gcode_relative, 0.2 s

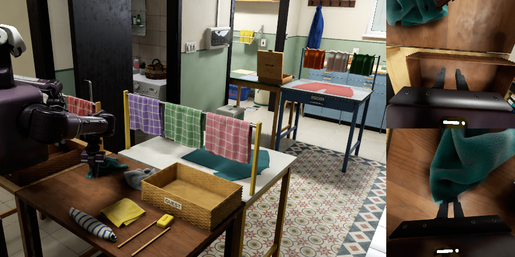R 468 112 15, -1 0 -100, 60 -80 -1, 12. L 414 307 154, 0 0 -100, -100 -1 0, 24. Base. Camera -465 -1200 839, 75 57 -34, 61 -79 3

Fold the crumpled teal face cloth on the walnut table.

T1 G91 G1 X-0.2 Y-0.6 Z-0.8 A-0.1 B-0.4 C0.0 S8.9
